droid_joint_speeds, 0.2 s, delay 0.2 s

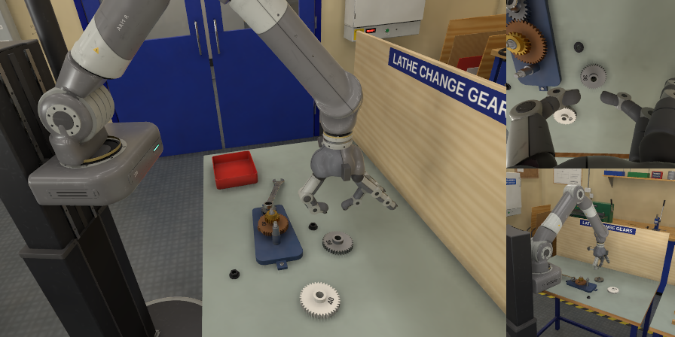R joints -5 39 -4 102 -8 46 -28, 614 13 109, 1 0 -100, 97 25 1, 32, tips 0 -29 158, 30 125 157, 0 26 160, -30 124 157. Torso joints 860. Base. Camera 544 -642 619, -15 85 -51, 99 12 -9

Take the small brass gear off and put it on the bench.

[-0.12, -0.35, 0.01, 0.67, 0.09, -0.38, 0.22, 0.79, 0.000, 0.000, 0.000, 0.000, 0.000, 0.000, 0.000, 0.000, 0.000, 0.000, 0.000, 0.000, 0.000, 0.000, 0.000, 0.00]
